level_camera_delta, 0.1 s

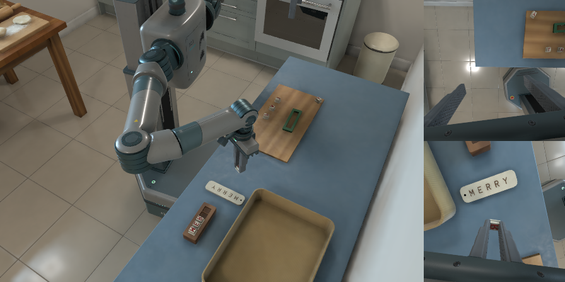R 85 1014 801, 0 100 1, -53 -1 85, 19. L 352 778 1485, 0 100 0, -37 0 -93, 128. Base. Camera 1890, -1 74 67, 100 1 0

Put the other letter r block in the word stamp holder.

R454500438499479500491 L500500500500500500500 B500500500
